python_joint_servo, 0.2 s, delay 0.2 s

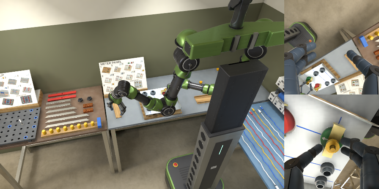R joints -50 8 79 -21 -52 -146, 419 142 115, -1 0 -100, -91 -41 0, 37, tips 0 -27 146, 12 26 146, -12 27 147. L joints 86 8 126 24 -100 153, 152 635 379, 0 0 -100, 67 74 0, 64, tips 0 41 145, 12 -40 146, -12 -40 146. Torso joints 836. Base. Camera -834 703 1423, 71 -17 -68, -25 -97 -2
right.servo_j([-0.879, 0.140, 1.386, -0.358, -0.914, -2.552])
right.gripper.move(0.037)
right.move_thumb(0.000, -0.027, 0.146)
right.move_index(0.012, 0.026, 0.146)
right.move_middle(-0.012, 0.027, 0.147)
left.servo_j([1.506, 0.139, 2.203, 0.417, -1.745, 2.670])
left.gripper.move(0.064)
left.move_thumb(0.000, 0.041, 0.145)
left.move_index(0.012, -0.040, 0.146)
left.move_middle(-0.012, -0.040, 0.146)
torso.move(0.836)
base.move(0.000, 0.000, 0.000)

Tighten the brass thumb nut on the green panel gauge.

right.servo_j([-0.880, 0.142, 1.382, -0.359, -0.910, -2.560])
right.gripper.move(0.029)
right.move_thumb(0.000, -0.023, 0.146)
right.move_index(0.012, 0.023, 0.147)
right.move_middle(-0.012, 0.022, 0.147)
left.move_index(0.012, -0.040, 0.147)
